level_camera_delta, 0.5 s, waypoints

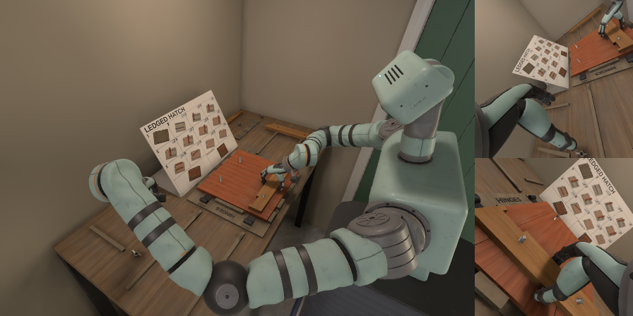R 144 668 719, 1 100 2, -86 -1 51, 58, tips 13 3 105, 18 74 106, 4 74 105. L -220 501 457, 0 100 1, 6 1 -100, 74, tips 12 4 104, 18 -82 105, 3 -83 105. Base. Camera 713, 1 60 80, 100 -1 0

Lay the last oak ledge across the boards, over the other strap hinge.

R508469525500510500505t500498500i500503500m500503500 L500500500500500500500t500500500m500500500
